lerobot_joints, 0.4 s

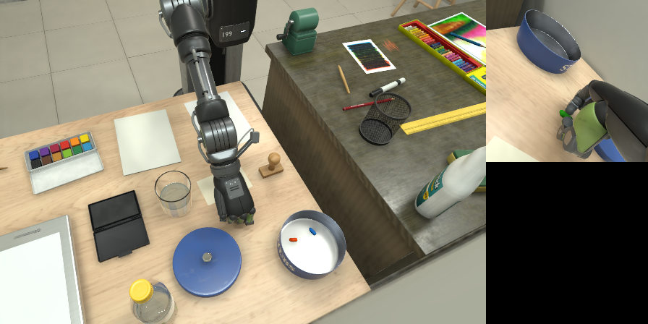R joints 123 13 4 60 -7 -26 -6, 680 -220 15, 1 0 -100, 100 -2 1, 0, tips 19 37 96, 22 58 96, 6 50 62, -12 46 56, -25 45 52. Torso joints 452. Camera 941 -386 688, -49 29 -82, 41 91 8
{"j1.pos": 123.1, "j2.pos": 13.2, "j3.pos": 3.8, "j4.pos": 60.1, "j5.pos": -7.3, "j6.pos": -25.7, "j7.pos": -6.0, "grip.pos": 1, "thumb_x.pos": 18.9, "thumb_y.pos": 37.3, "thumb_z.pos": 96.0, "index_x.pos": 22.1, "index_y.pos": 57.9, "index_z.pos": 96.3, "middle_x.pos": 6.4, "middle_y.pos": 50.1, "middle_z.pos": 61.8, "ring_x.pos": -11.7, "ring_y.pos": 46.3, "ring_z.pos": 56.1, "little_x.pos": -25.4, "little_y.pos": 44.9, "little_z.pos": 51.6, "t1.pos": 452.0}

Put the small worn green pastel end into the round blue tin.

{"j1.pos": 126.6, "j2.pos": 6.7, "j3.pos": 0.4, "j4.pos": 59.6, "j5.pos": -3.4, "j6.pos": -20.1, "j7.pos": 6.2, "grip.pos": 0, "thumb_x.pos": 19.6, "thumb_y.pos": 41.8, "thumb_z.pos": 94.4, "index_x.pos": 23.6, "index_y.pos": 53.3, "index_z.pos": 93.4, "middle_x.pos": 6.3, "middle_y.pos": 50.1, "middle_z.pos": 61.6, "ring_x.pos": -11.7, "ring_y.pos": 46.3, "ring_z.pos": 55.8, "little_x.pos": -25.3, "little_y.pos": 45.0, "little_z.pos": 51.6, "t1.pos": 452.0}
